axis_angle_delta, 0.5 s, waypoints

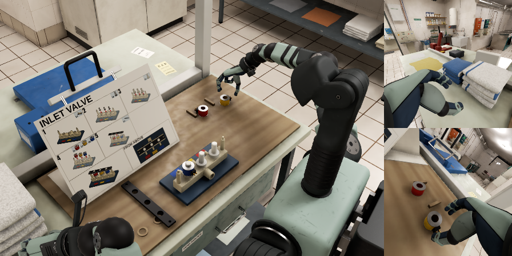R 575 -475 63, -4 25 -97, 98 19 1, 54, tips 12 6 105, 20 73 105, 5 73 105, -9 34 56. L 481 439 269, 63 -31 -71, -45 -89 0, 44, tips 13 -11 104, 19 -67 105, 5 -68 105, -8 -33 56. Camera -71 648 1060, 43 -59 -68, -81 -59 0

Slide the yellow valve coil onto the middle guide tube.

right position: -0.2 1.8 -2.5; gripper: 5.4; thumb: 0.0 0.0 0.0; index: 0.0 0.0 0.0; middle: 0.0 0.0 0.1; ring: 0.0 0.0 0.0
left position: 0.0 0.0 0.0; gripper: 4.4; thumb: 0.0 0.0 0.0; index: 0.0 0.0 0.0; middle: 0.0 0.0 0.0; ring: 0.0 0.0 0.0
